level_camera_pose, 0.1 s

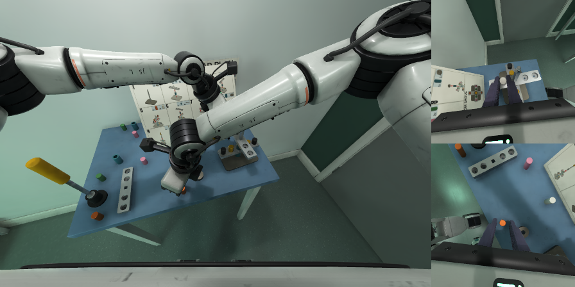R -114 449 201, -24 97 9, 34 0 94, 36. L 77 356 390, 54 83 16, 29 0 -96, 19. Base. Head 0 50. Camera 1308, 0 76 64, 100 0 0
R471612300476597509534500594036 L519589348554583516529500404019 B500500500 E500500

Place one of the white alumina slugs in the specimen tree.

L519589347554582516529500404013
